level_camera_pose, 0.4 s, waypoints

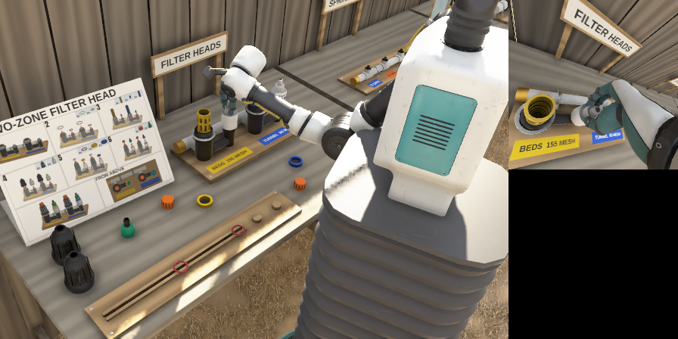R -19 833 1258, 0 100 -1, -30 1 95, 20, tips 15 29 124, 25 62 125, 6 65 125, -10 41 57, -21 41 52. Base. Camera 987, 4 65 76, 100 -6 0
R495708564500600499470501595020t500500500i500500500m500500500r500500500l500500500 B500500500

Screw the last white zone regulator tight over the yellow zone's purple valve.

R495708565500600500554500584006t503527490i497487495m499485493r499502498l500501498
